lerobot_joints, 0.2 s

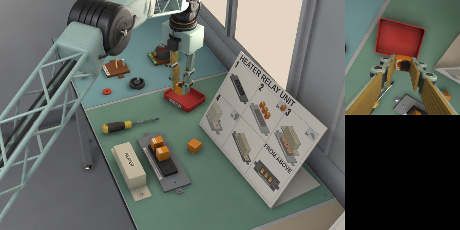R joints 49 68 45 0 70 12, 716 -795 101, -4 4 -100, -88 -48 1, 34. Torso joints 151. Base. Camera -566 -240 1206, 69 -28 -67, -38 -93 0
{"j1.pos": 49.1, "j2.pos": 67.8, "j3.pos": 45.3, "j4.pos": -0.2, "j5.pos": 70.1, "j6.pos": 12.4, "grip.pos": 19, "t1.pos": 151.3, "forward.pos": 0.0, "left.pos": 0.0, "turn_left.pos": 0.0}

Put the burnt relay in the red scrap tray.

{"j1.pos": 48.6, "j2.pos": 70.4, "j3.pos": 40.3, "j4.pos": -0.2, "j5.pos": 70.1, "j6.pos": 18.3, "grip.pos": 0, "t1.pos": 151.4, "forward.pos": 0.1, "left.pos": 0.0, "turn_left.pos": 0.0}
